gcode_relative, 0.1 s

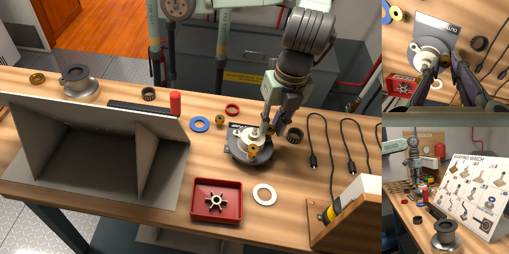R 631 303 92, 0 0 -100, -31 95 0, 23. Base. Camera 1083 185 587, -63 -10 -77, -18 98 2

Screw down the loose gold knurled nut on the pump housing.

G91 G1 X0.0 Y0.0 Z0.0 A0.0 B0.0 C0.0 S37.5
